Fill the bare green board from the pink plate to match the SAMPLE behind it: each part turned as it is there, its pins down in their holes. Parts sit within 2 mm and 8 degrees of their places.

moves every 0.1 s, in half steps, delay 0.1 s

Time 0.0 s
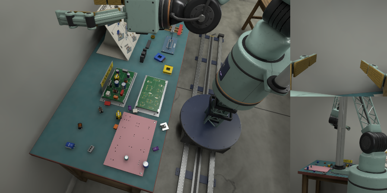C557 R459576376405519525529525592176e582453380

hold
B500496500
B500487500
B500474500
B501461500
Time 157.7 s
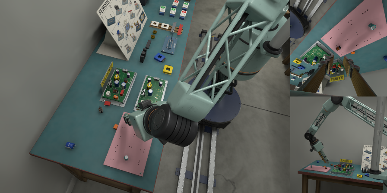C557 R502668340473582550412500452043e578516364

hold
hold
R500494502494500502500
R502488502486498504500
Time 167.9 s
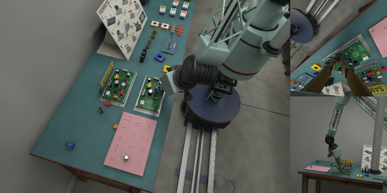C557 R533679381480589541411500455016e581495380

R500502500
hold
hold
hold
R500494500
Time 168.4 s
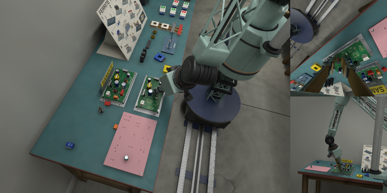C557 R533680381480589541411501455025e581495380

R500488500
R500482500
R500480500
R500478500
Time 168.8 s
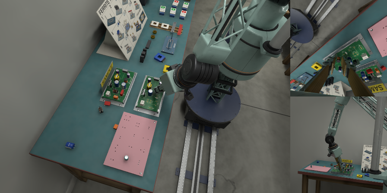C557 R533678381480589540411500455025e581494381

R500478500500500500523
R498480500
R496482498
R492486494500498500500
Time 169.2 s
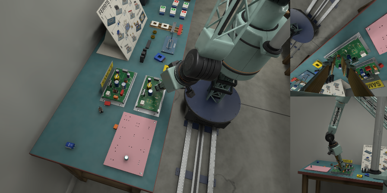C557 R533673381480589540411500455027e583490383

R486490490
R484494488502496500500
R480496484502494500500
R468496474502490502500
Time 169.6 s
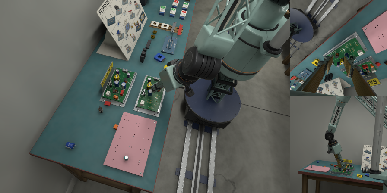C557 R531671379479589540412500453048e583489384

R449496465500486502500
R429498449500482504500
R415498437502478504500
R407500431502476504500
